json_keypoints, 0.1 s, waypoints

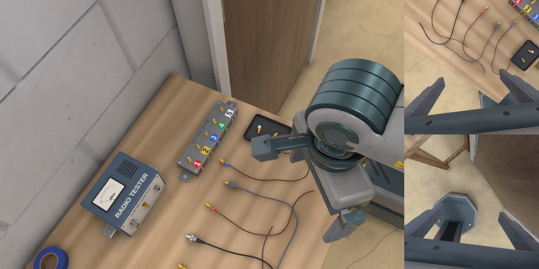R 416 -150 1096, 0 0 -100, 0 -100 0, 128. L 661 294 1011, 0 0 -100, 0 -100 0, 128. Camera 807 448 1562, 0 -50 -87, -96 24 -14
{"right": {"points": [416.2, -149.3, 1216.3, 415.8, -75.5, 1096.2, 415.8, -223.5, 1096.4]}, "left": {"points": [661.0, 294.3, 1130.5, 660.8, 220.2, 1010.6, 660.6, 368.2, 1010.4]}}

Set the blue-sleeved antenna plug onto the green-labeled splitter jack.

{"right": {"points": [415.4, -149.5, 1210.0, 415.2, -75.6, 1089.9, 415.3, -223.6, 1090.0]}, "left": {"points": [661.3, 293.9, 1125.1, 661.2, 219.8, 1005.1, 661.0, 367.8, 1005.0]}}
